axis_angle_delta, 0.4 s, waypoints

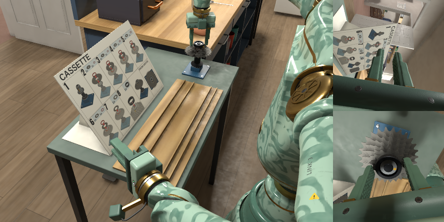R 486 -374 143, -1 0 -100, -88 -47 1, 53. L 439 354 229, 88 -47 -1, 0 -1 100, 17. Base. Camera 152 741 734, 30 -70 -64, -92 -40 1

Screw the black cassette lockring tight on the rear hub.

right position: 0.0 0.0 0.0; rotation: 0.00 0.00 1.00 49.5
left position: 0.0 0.0 0.0
base: 0.0 0.0 0.0
